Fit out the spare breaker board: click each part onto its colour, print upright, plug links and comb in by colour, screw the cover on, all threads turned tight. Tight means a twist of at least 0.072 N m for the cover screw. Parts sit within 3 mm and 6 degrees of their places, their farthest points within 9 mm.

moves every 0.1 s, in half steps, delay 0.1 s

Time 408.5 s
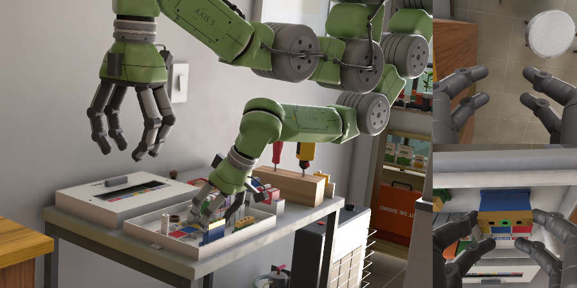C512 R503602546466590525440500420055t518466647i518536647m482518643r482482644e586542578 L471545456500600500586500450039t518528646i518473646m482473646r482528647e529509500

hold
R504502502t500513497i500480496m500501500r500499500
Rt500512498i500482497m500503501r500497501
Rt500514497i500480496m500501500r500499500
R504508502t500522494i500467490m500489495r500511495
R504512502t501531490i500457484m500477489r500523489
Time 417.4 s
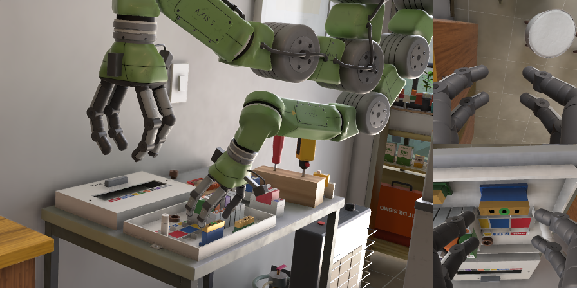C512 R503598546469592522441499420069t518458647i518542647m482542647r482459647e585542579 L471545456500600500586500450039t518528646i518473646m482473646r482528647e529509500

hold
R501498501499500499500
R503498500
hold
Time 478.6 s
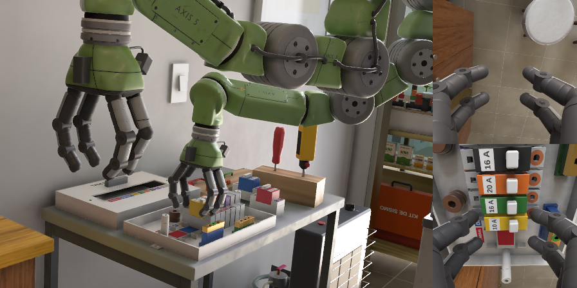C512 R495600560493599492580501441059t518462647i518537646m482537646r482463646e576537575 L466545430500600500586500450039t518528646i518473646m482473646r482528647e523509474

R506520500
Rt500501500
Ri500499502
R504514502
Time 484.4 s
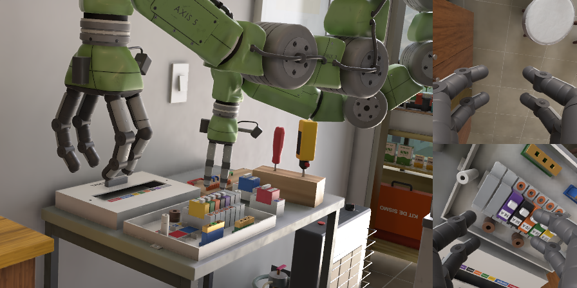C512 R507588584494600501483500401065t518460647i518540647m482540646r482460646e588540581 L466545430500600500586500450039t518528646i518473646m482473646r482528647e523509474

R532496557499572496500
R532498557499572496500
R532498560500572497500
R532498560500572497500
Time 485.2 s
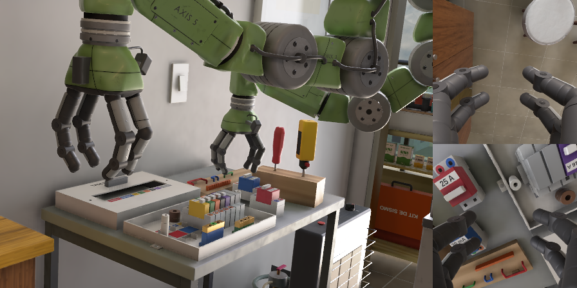C512 R520588610500600502405501468065t518460647i518540647m482540646r482460646e593542587 L466545430500600500586500450039t518528646i518473646m482473646r482528647e523509474

R535504563500572500500
R533504561500568500500
R532506560500566500500
R529506554500562500500
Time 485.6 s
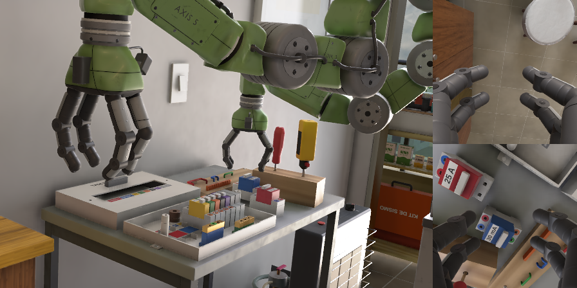C512 R527588623501600501402500520065t518460647i518540647m482540646r482460646e595544591 L466545430500600500586500450039t518528646i518473646m482473646r482528647e523509474

R528508547500554500500
R521510535500538500500
R513514521500524500500
R508510509
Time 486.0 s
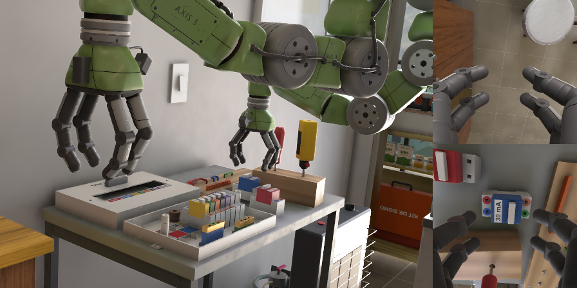C512 R532591632501600500415501553065t518460647i518540647m482540646r482460646e595545593 L466545430500600500586500450039t518528646i518473646m482473646r482528647e523509474

R503502503501504501500
R503500500
hold
hold
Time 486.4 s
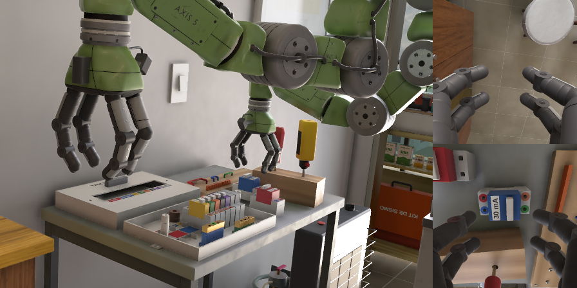C512 R532592633500600500417500556065t518460647i518540647m482540646r482460646e596546593 L466545430500600500586500450039t518528646i518473646m482473646r482528647e523509474

hold
R501516501500498500500t500506500i500494500m500495500r500505500e499514501
R501532501t500511500i500489500m500489500r500511500
R503538500t500512500i500488500m500488500r500512500
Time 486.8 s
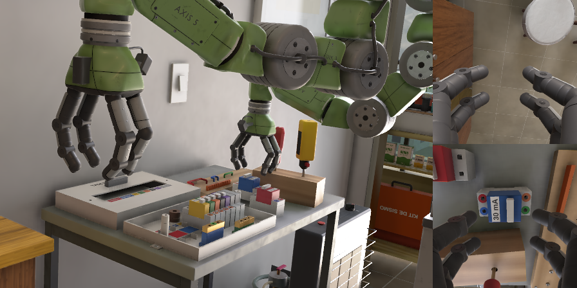C512 R532595633501600500416500555055t518465647i518536647m482536646r482464646e596548593 L466545430500600500586500450039t518528646i518473646m482473646r482528647e523510474

R501532499t500512500i500488500m500488500r500512500
R504524499t500502500i500498500m500498500r500502500
R503514500t500505499i500492498m500494499r500506499
Rt500510496i500484495m500488496r500512496
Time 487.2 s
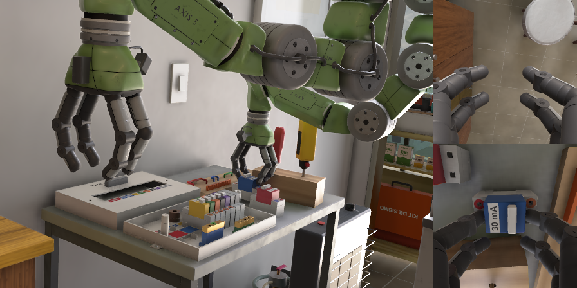C512 R532600633501600500417500555042t518472647i518530647m482527646r482473646e597549592 L466545430500600500586500450039t518528646i518473646m482473646r482528647e523509474

Rt500514496i500479494m500483495r500518495
Rt500513496r500514496
Rt500516496i500478494m500490497r500510497
Rm500495499
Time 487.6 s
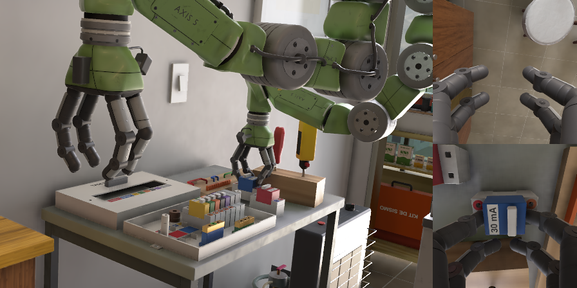C512 R532601633500600500416500555040t518473646i518528646m482511641r482490642e597549592 L466545430500600500586500450039t518528646i518473646m482473646r482528647e523509474

hold
Rr500501500
hold
R503498500
R503484500
R501466499500498500500
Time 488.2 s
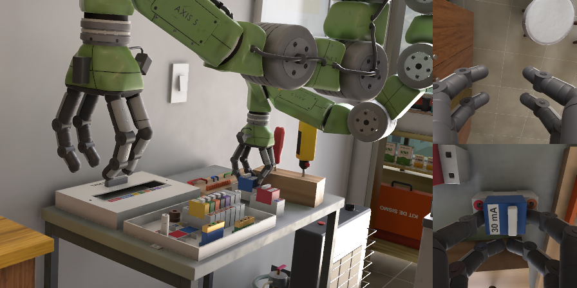C512 R532600632501600500417501555039t518473646i518529646m482508641r482492641e597549592 L466545430500600500586500450039t518528646i518473646m482473646r482528647e523509474

R497444494500492500500
R491432487500484500500
R480428472500468500500
R471432459499452499500
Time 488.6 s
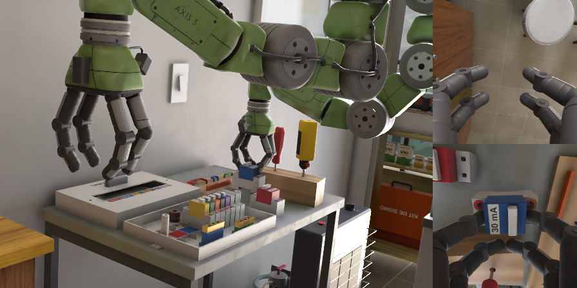C512 R530589631500600501412500547039t518473646i518529646m482508641r482492641e594545592 L466545430500600500586500450039t518528646i518473646m482473646r482528647e523509474

R463442447499440499500
R458454441500432500500
R458462435500428500500
R459464430500428500500
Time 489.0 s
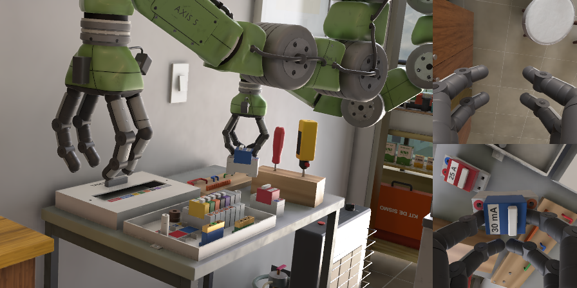C512 R522577619501600501400501503039t518473646i518529646m482508641r482492641e589539590 L466545430500600500586500450039t518528646i518473646m482473646r482528647e523509474

R460466425500430500500
R461468423500430500500
R461470420500430503500
R461470417500430503500
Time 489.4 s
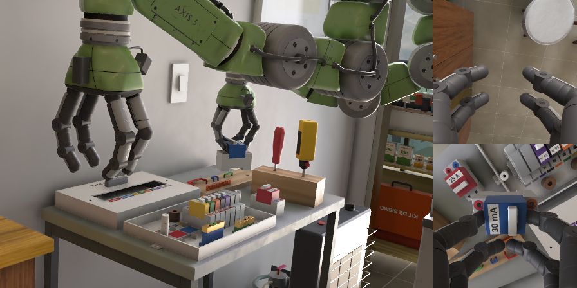C512 R513571602500600503412502452039t518473646i518529646m482508641r482492641e584533586 L466545430500600500586500450039t518528646i518473646m482473646r482528647e523509474

R462472416499430501500
R461472417499430501500
R461472417500430503500
R462472419500430503500
